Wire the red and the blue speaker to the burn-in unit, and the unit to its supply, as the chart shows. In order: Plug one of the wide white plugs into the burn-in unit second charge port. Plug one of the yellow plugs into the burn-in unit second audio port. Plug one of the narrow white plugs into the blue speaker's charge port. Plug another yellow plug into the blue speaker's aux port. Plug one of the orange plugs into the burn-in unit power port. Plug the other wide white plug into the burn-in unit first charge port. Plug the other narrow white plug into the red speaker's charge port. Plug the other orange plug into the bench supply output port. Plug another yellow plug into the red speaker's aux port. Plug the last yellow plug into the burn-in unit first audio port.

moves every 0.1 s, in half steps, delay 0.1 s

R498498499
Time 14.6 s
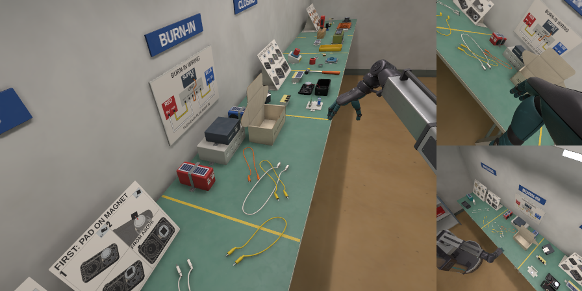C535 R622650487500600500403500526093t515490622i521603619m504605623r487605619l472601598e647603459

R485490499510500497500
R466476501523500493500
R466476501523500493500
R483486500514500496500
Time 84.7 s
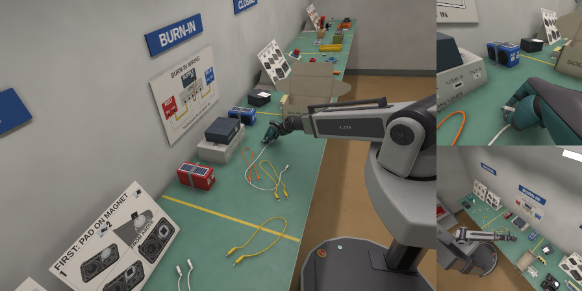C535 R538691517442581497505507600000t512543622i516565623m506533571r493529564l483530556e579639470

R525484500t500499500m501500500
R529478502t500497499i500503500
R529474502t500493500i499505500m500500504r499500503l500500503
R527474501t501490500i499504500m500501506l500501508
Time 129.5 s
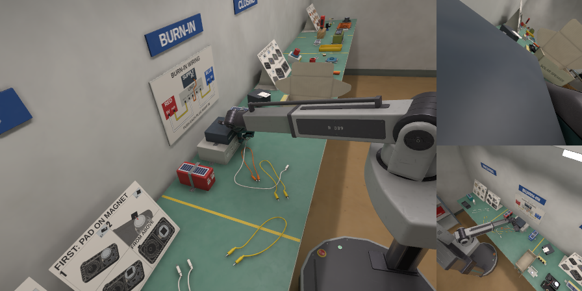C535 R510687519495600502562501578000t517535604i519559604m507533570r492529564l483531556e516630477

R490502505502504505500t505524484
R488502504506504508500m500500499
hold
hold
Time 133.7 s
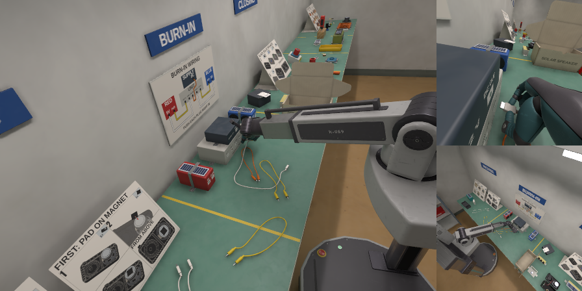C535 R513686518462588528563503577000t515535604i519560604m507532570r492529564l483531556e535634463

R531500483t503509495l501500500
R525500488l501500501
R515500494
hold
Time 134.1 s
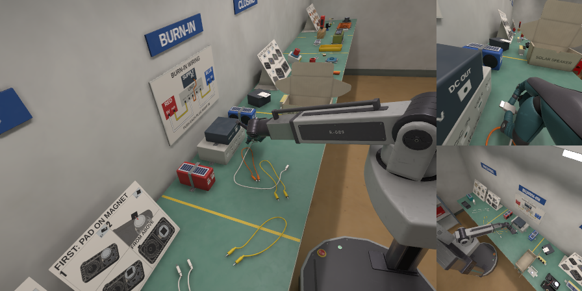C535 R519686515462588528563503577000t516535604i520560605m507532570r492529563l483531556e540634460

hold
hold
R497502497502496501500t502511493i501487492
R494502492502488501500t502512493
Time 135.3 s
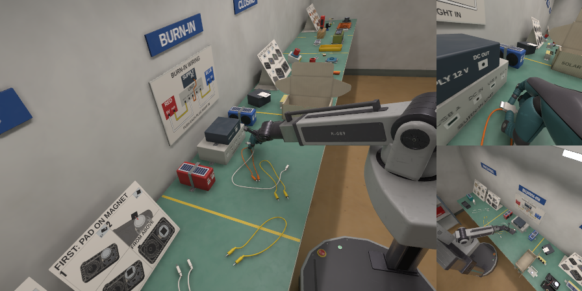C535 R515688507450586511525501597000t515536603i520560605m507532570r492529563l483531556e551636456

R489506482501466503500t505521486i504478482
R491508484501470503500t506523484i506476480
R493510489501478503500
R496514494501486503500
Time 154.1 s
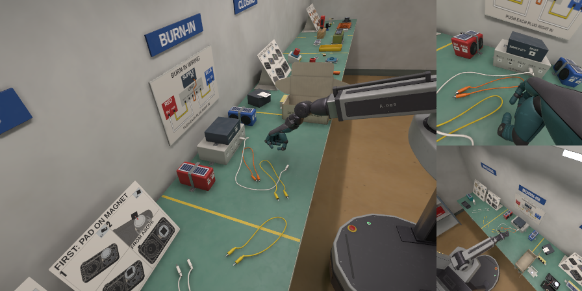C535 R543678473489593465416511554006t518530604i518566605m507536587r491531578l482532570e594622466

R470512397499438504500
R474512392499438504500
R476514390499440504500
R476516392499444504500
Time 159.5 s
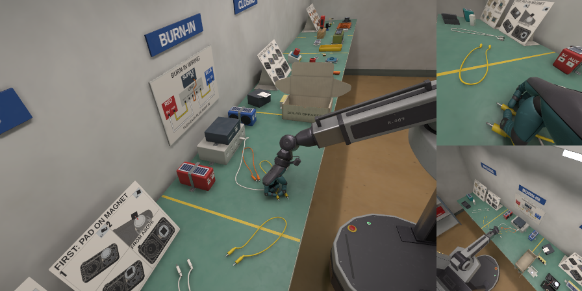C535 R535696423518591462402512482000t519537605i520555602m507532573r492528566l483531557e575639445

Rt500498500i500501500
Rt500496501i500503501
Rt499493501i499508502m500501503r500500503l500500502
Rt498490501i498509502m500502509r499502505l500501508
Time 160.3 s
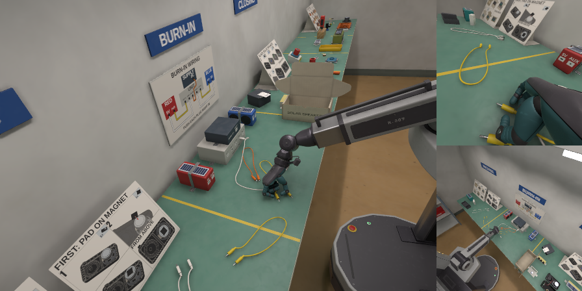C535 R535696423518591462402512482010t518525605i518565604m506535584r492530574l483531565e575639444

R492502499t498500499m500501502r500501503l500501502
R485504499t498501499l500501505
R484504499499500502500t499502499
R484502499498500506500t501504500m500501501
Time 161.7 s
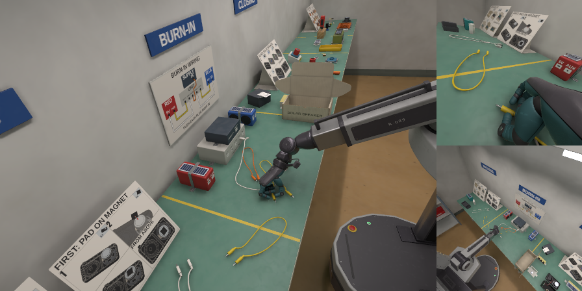C535 R530696422508591460402500482005t518530604i518564604m506536587r491531579l482532570e575642445

R498504499t500502501i499501502
Rt500505500i500496500
R498506499
Ri501495499
Ri501495499
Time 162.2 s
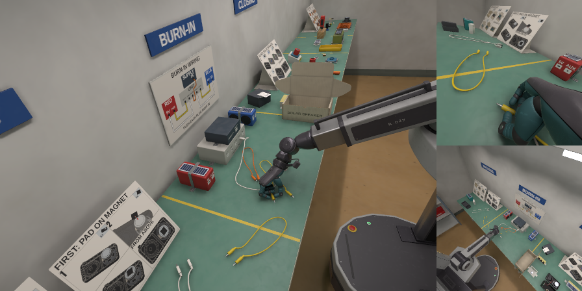C535 R530697422508591460402500482000t518534604i518561604m506536587r491531579l482532570e575642445

Rt500502500i501496499
Rt499502501i500496499
Rt499501500i500498499r500500499
R497506501t500508496i501492495m500499497r500499496l500500498
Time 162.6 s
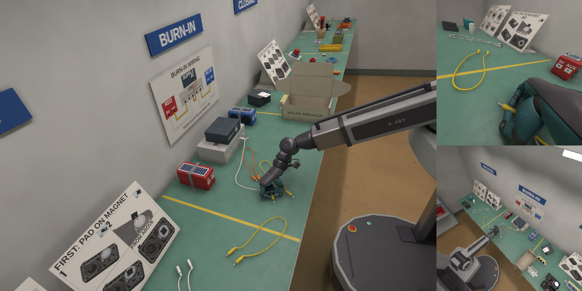C535 R530697422508591460402500482000t518535603i519557604m506536587r491531579l482532570e575642444

Rt501514492i503487491m500498496l501499496
Rt501516491i503485489m500498496r500499496
Rt501517490i504484489m500498496r500499496l502499496
R498504499i503485490m500498496r500499496l501500496
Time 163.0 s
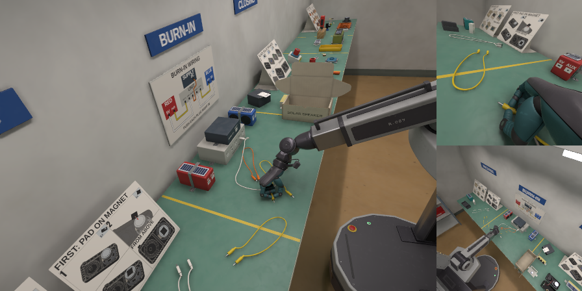C535 R530697422508591460402501482000t519537603i520555602m507535583r492531575l483531567e575642445

Rt501517489m500499496r500499496l501500496
Rm500499496r500499496l501499496
R498504499t502520486i504483487m500499496r500499496l501500496
R498496499t502522484i504481485m500499496r500499496
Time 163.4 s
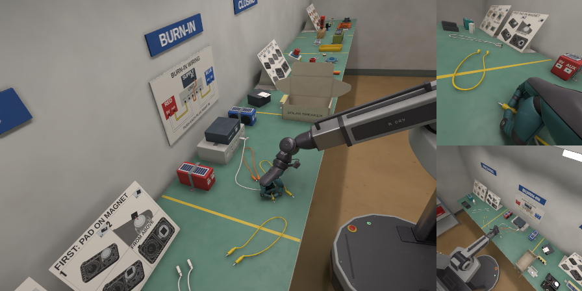C535 R530697422508591460402501482000t519537604i520555603m507533578r492529571l484531561e575642445

R498486499t502522483i504481484m500499496r500499496
R499470502t502521484i504482486m500499496r500500496l500500498
R499454502t502517487i503485490m500499496r500500496l500500498
R499440502t502512490i502489493m500499496r500500496l500500498
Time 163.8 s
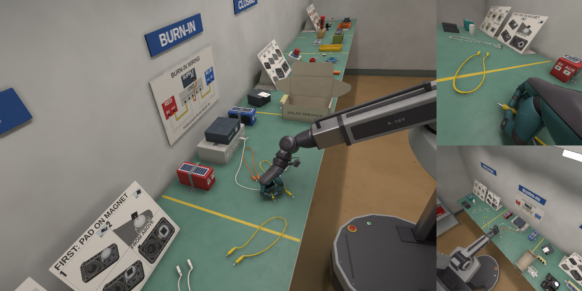C535 R530693422508591460402501482000t518538604i520555603m507532573r492528567l484531558e575639444

R500434500t502511492i502491495m500500497r500500496
R499442502t502512491i502490493m500501498
R499456502t502514489i503488491l500500501
R499478502i503488492
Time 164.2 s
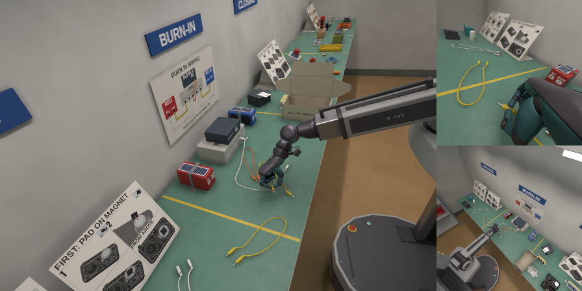C535 R530680422508591460402500482000t518538604i519556603m507532569r492528564l484531555e576628444

Rt501511492i502491495
R497500501
hold
hold
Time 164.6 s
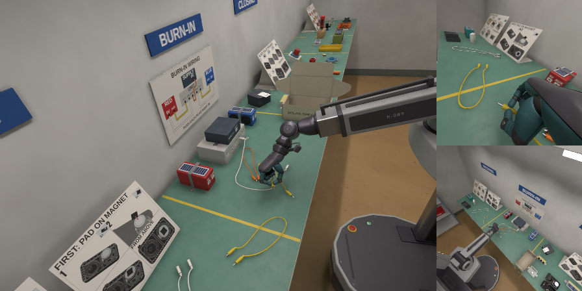C535 R530677422508591460402501482000t518538604i519556603m507532569r492528564l483531556e576626444

hold
R501500503
hold
hold
hold
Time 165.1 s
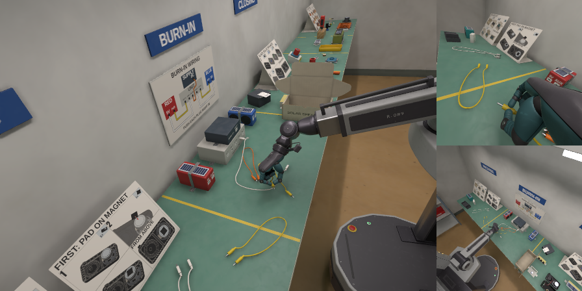C535 R530677422508591460402500482000t518538604i519556603m507532569r492528564l483531556e576626444

R500492519500508500500
R498484542498516499500
R499482563495526496500
R500484580495536496500
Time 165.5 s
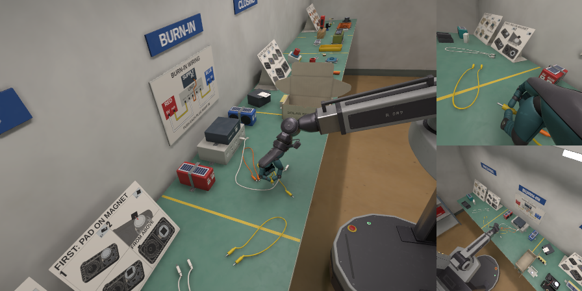C535 R530675428505591458401501490000t518538604i519556603m507532569r492528564l483531556e577624447

R501486596496548494500t501512490i502490494m500500501
R503488602494556494500t502515488i503488492
R503492602492558493500t502517486i503486490
R502496598494560494500t503519484i504484488
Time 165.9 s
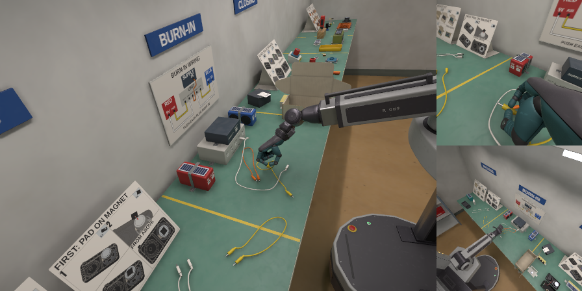C535 R531672448493588454404506526000t518538604i519556603m507532570r492528564l483531556e583621456

R501498596494560494500t503521482i504482487
R502498592494560494500t503523480i505481485
R501502589494560494500
R500504587494562494500
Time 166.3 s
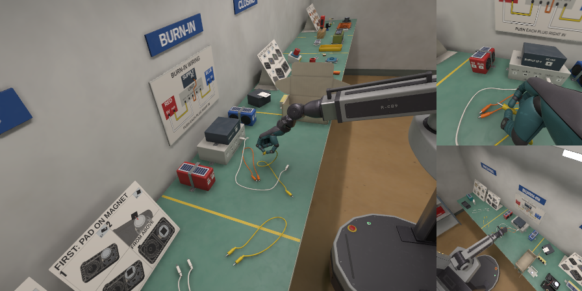C535 R531671470474586456428514568000t518538604i519556604m507532570r492528564l483531556e587620464

R500504587494562494500
R500506587494560494500
R497508588494560492500
R495510589494560492500
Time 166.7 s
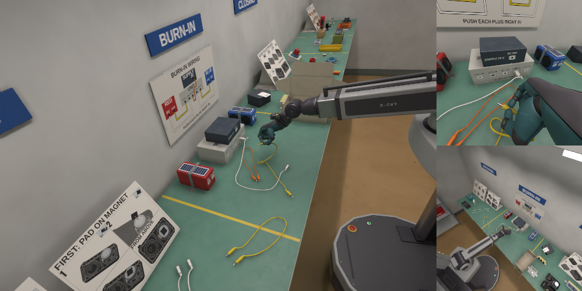C535 R531673489461585465465521591000t518538604i519556604m507532570r492528564l483531556e584620470

R493514593494562494500
R492520597494562494500
R488526597494558492500
R484530596494554492500
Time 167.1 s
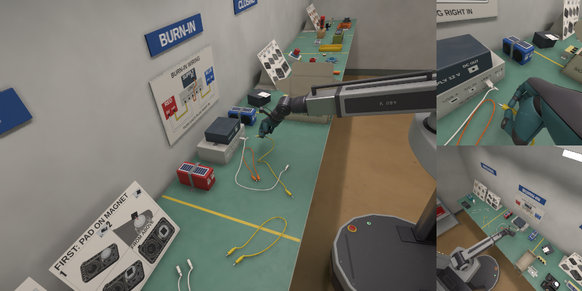C535 R529676510453586480509527596000t518538604i519556604m507532570r492528564l483531556e574622480

R480534584496546494500
R479534567498534495500
R478532545499520497500
R480526527499510497500t504522478
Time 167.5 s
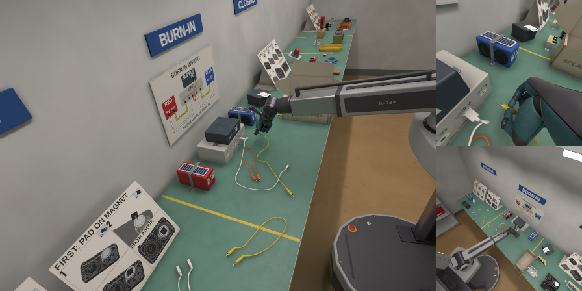C535 R526683524451587489532529590000t518538605i519556604m507532570r492528564l483531556e565626489

R489514513t503521480i504482487
R496504505t502517484i503486491m500500499
R500500500502500501500t502513488i502490494r500500498l500500499
Rt501511490i501492496l500501500
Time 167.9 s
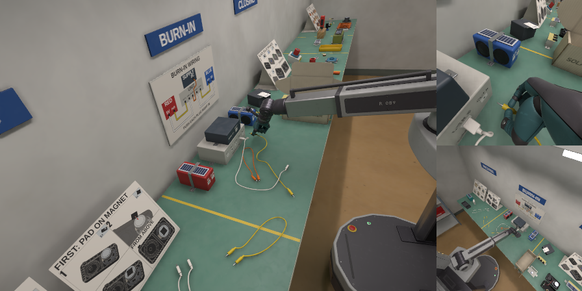C535 R524685527452587490535530589000t518538604i519556604m507532569r492528564l483531556e561629492

hold
Rr500501499l501500502
R496502501
R488504504497502497500
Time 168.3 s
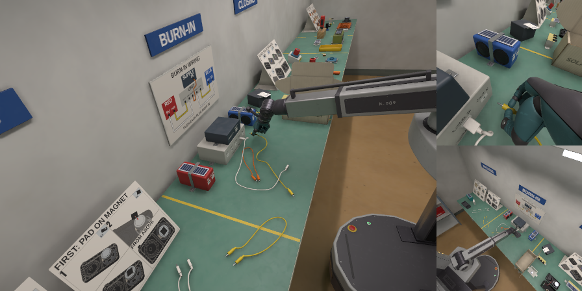C535 R523685527452587491535529589000t518538604i519556604m507532569r492529563l483531556e561629491

R478504507496504492500
R473504510496504492500
R475504511496504492500
R482504509
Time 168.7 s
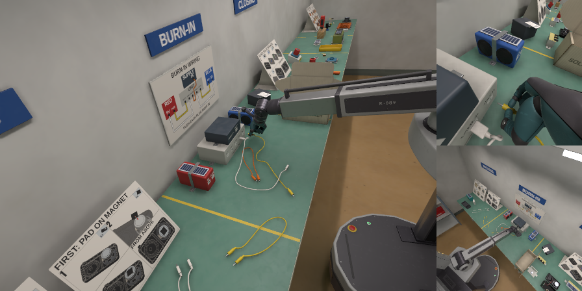C535 R519686528456589489539530587000t518538604i519556604m507532569r493529563l483531556e553629494

R487502506
R490500503
R490500503
R492500504
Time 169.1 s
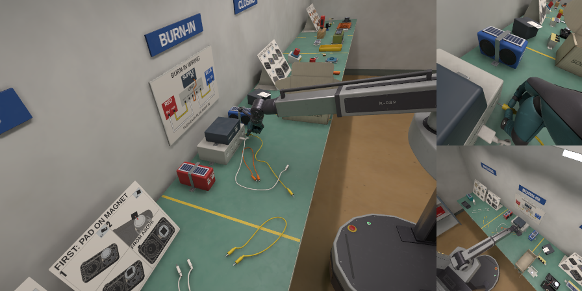C535 R517687529456589489539530587000t518538604i519556604m507532569r493529563l483531556e551629495

R494500504
R494500504
Rt502514488i502489494m500500501r499500499
R495500502t503516486i503487492
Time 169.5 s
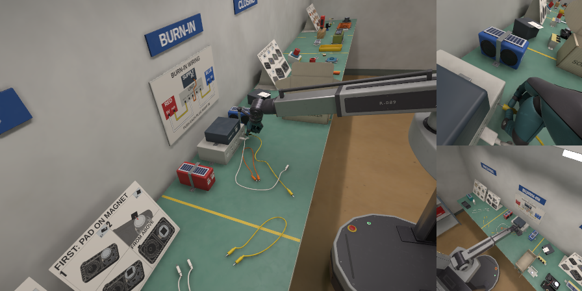C535 R516687530456589489540530587000t517538604i519556604m507532569r492529563l483531556e550629496

Rt504518484i503485490
Rt504520483i503483488
Rt504521480i504481486
Rt505522479i505480485
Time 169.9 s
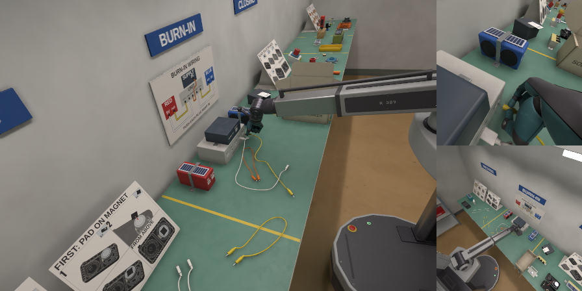C535 R516686530456589489540530587000t517539604i519556604m507532570r492529563l483531556e550629496

hold
hold
R498504499
R501506496
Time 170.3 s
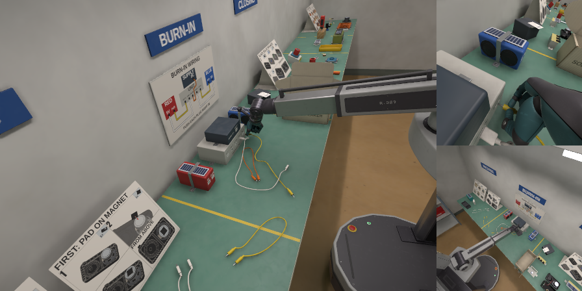C535 R516687530456589489540530587000t517539604i519556604m507532570r492529563l483531556e550629496

R506506496
R508502496t503521480i504482487
R513500494t503518484i503486491m500500499l501500500
R515500493t502513488i502490495r500500498l500500499
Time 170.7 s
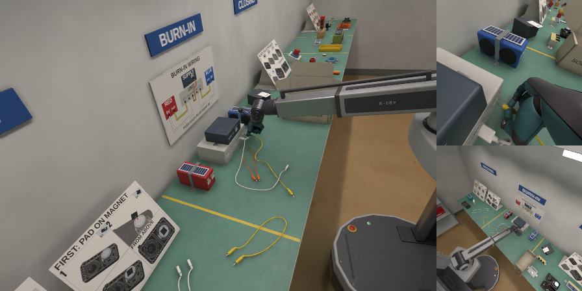C535 R518687528456589489539530587000t518538604i519556604m507532570r492529563l483531556e552629495

R518500491t502511489i501492496
R518500491r500500499l500500501
R512500496
hold
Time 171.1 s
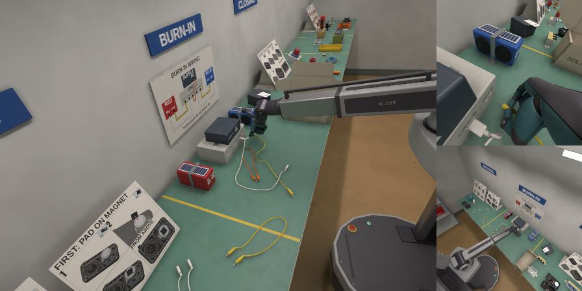C535 R521687527456589489539530587000t519538604i519557604m507532569r492529563l482531555e555629493

hold
R498500499
hold
hold
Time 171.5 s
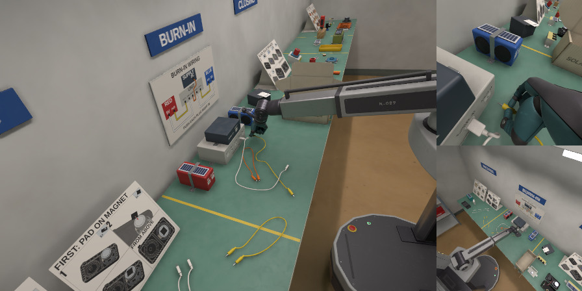C535 R521687527456589489539530587000t519538604i519557604m507532569r492529563l482531556e555629493

R489496507499500496500
R480494510498500493500
R480494510
R485498507
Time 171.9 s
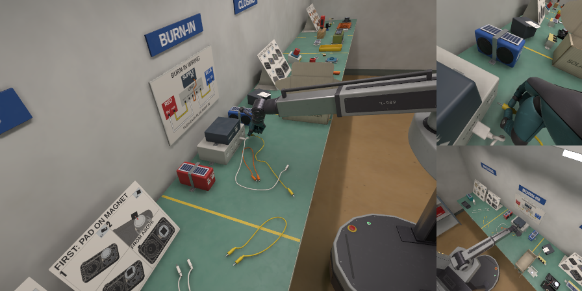C535 R519686528459590489540529587000t519538604i519557604m507532569r492529563l482531556e552628494

R490500505
R490500505
R492500504
R495500502
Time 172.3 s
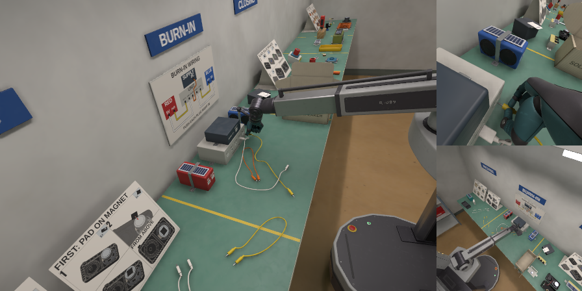C535 R516686529459591489540529587000t519538604i519557604m507532569r492529563l482531556e549628496

R495500502
R495500502
Rt501513488i502489494m500500501l501500501
R495502502t502515486i503486491
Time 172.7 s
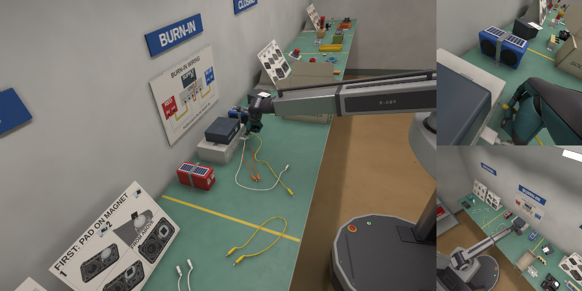C535 R516686529459591489540529587000t518539604i519557604m507532569r492529563l482531556e549628496

Rt502517484i503484489
Rt503519483i502482487
Rt504521482i504480485
Rt505521480i505479483
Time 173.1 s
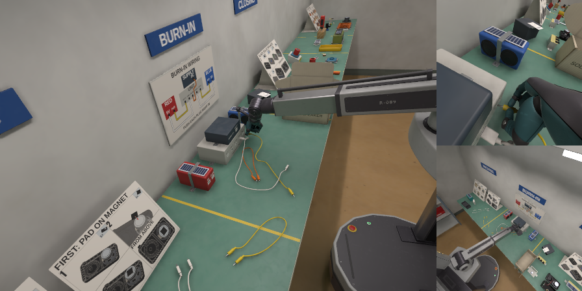C535 R516686530459590489540529587000t517539603i519557605m507532570r492529563l483531556e548628496

hold
R501504498
R504508495
R508508496t504520481i505481485
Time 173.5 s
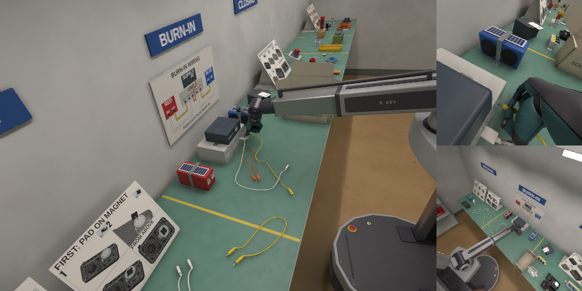C535 R516687529459590489540529587000t519539604i519556604m507532570r492529563l483531556e549629496

R510502495t502517485i503486491m500500499l501500500
R513500494t501513488i502490494r500500498l501500499
R515500493t501511490i502492496r500500499l501500500
R518500491
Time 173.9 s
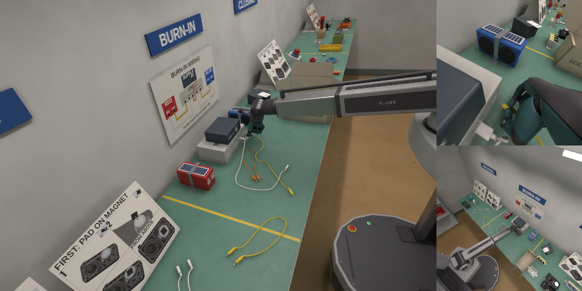C535 R519687528459590489540529587000t519539604i521557604m507532569r493528562l483531555e552629494

R518500491i500491495m500500501l500500501
R510500495t500507497i501487490l500500502
Rt500509498i502487490r499500500
Rt501512495i504485488
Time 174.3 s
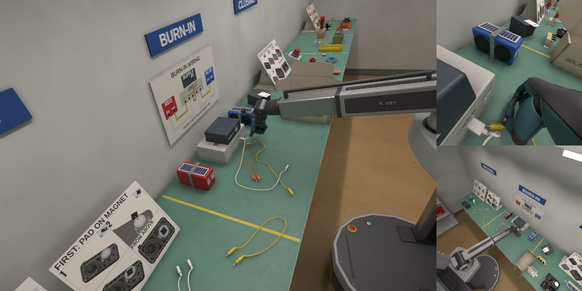C535 R521687526459590489540529587000t519543600i520552602m507532570r492528563l483531556e554629493

Rt502515492i504485487l501500501
R500500500t502517489i504483485
Rt503518487i505482483
R510492497506502500500t503513490i504486487m500501503r500501501l500500502
R522484491516502501500t501501498i501499496m500499506r500501505l501499505
R537486485529504502500t500490502i499512502m500502510r499502512l500501511
